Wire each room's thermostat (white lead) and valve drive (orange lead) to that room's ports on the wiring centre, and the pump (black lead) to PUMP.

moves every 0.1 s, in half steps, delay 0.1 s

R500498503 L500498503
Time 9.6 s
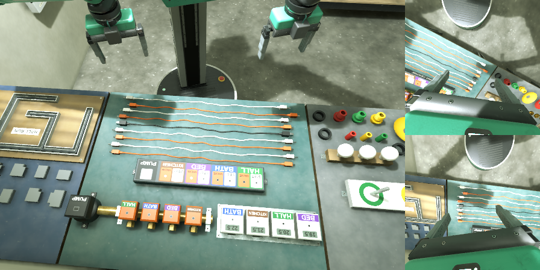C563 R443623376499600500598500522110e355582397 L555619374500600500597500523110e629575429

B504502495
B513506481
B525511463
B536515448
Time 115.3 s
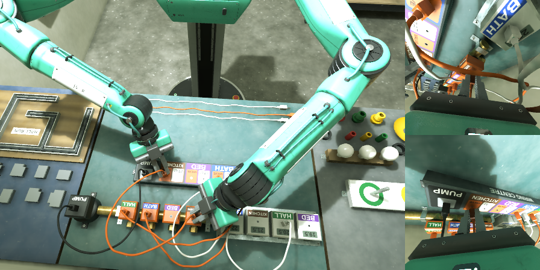C563 R470671304525582448590500544012e382586371 L495663270445580479535499407012e589600348

R500528503 L500528503
R500528503 L500530503
R500528503 L500528503
L500526503
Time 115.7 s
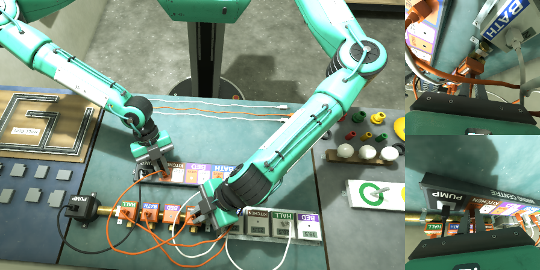C563 R470672304525581447590500543012e382587371 L495664270444580478536499407012e588601348

R500520503 L500520503
R500514503 L500512503
R500506503 L500506503
R500500503 L502500504
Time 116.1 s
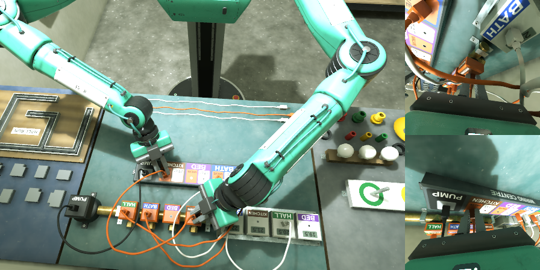C563 R470672304525581448590500544012e382587371 L495664270444580478536500407012e588601348

R500496503 L502496504
R500494503 L502494504
hold
hold
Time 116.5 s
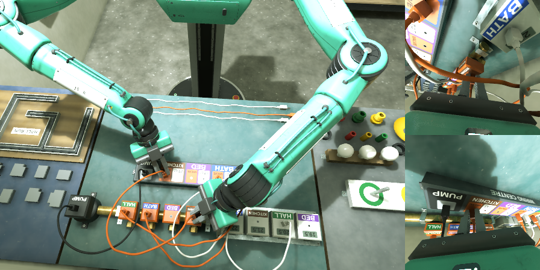C563 R470672303525582449590500544012e382586371 L495664270445581479535500406012e589601348

R500494503499500502510 L502494504500500500510
hold
hold
R500500503
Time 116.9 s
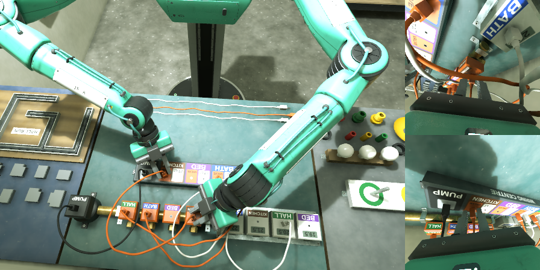C563 R470672304524582449590501544022e382586371 L495663270445581479535500406022e589600348

R499496504 L505492504
R496486510 L512480508
R493470520 L525460514
R488456529e484470515 L538442520
